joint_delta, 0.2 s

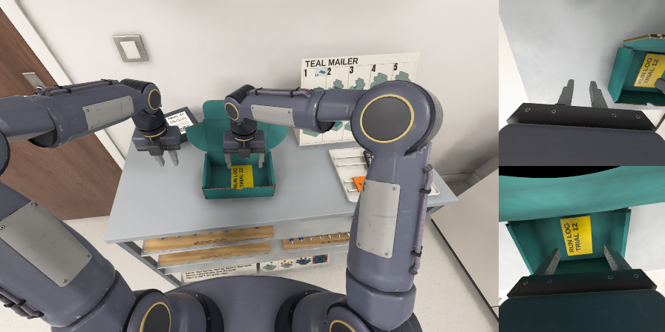R joints -21 46 15 82 -30 68 46, 482 14 949, 0 0 -100, 3 -100 0, 86. L joints 2 22 7 96 -25 66 18, 465 239 979, 0 0 -100, 5 -100 0, 30. Torso joints 487. Base. Head 0 52. Camera 48 1 1493, 61 0 -79, 0 -100 0

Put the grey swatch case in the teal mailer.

R530443483543516496524492 B500500500 E499500
